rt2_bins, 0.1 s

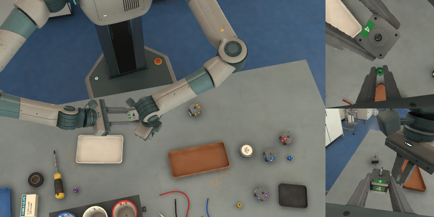R 524 -72 974, 5 86 -50, 100 -6 0, 41. L 590 -25 910, 0 0 -100, -67 74 0, 17. Base. Camera 1046 -113 2270, -37 11 -92, 30 95 0

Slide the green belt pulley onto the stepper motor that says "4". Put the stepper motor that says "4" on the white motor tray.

0 128 128 127 128 128 135 192 128 128 140 128 128 97 255 128 128 128
